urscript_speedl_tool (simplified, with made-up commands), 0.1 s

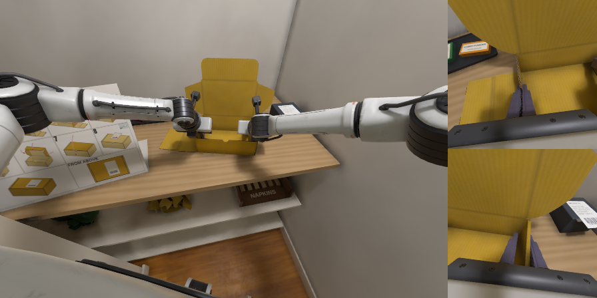R 124 414 537, 7 64 77, 100 0 -8, 25. L -100 426 517, 5 80 59, 100 0 -8, 3. Base. Head 13 45. Camera 1296, 0 71 71, 100 0 0

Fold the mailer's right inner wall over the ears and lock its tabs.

right: speedl(in_tool([-0.004, 0.014, 0.005, 0.02, -0.08, -0.01]), a=5)
right: rq_move(219)
left: speedl(in_tool([0.000, 0.000, 0.000, 0.00, 0.00, 0.00]), a=5)
left: rq_move(255)
set_base([0.000, 0.000, 0.00])
set_head([0.00, 0.00])
